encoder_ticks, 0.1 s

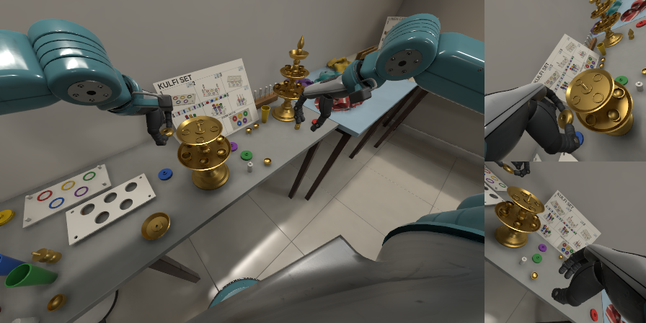R joints 112 92 -87 131 83 -70 30, 408 -353 256, 1 0 -100, 98 20 1, 30, tips 15 25 124, 24 70 125, 6 70 125. L joints 117 22 -98 104 73 -69 69, 510 10 259, 0 0 -100, -94 33 0, 17, tips 17 -24 107, 18 -68 108, 6 -45 63. Torso joints 297. Base. Head -24 50. Camera 142 -32 529, 59 -27 -76, -41 -91 0
3321,3097,1056,3542,2992,1250,2390,30,15,25,124,24,70,125,6,70,125,3383,2299,930,3234,2883,1266,2831,17,17,-24,107,18,-68,108,6,-45,63,297,0,0,2048,1770,2612

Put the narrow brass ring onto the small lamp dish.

3321,3097,1056,3543,2992,1250,2390,30,15,26,124,24,70,125,6,70,125,3377,2227,938,3127,2918,1312,2728,2,17,-27,105,19,-61,106,6,-45,63,297,0,0,2048,1770,2612
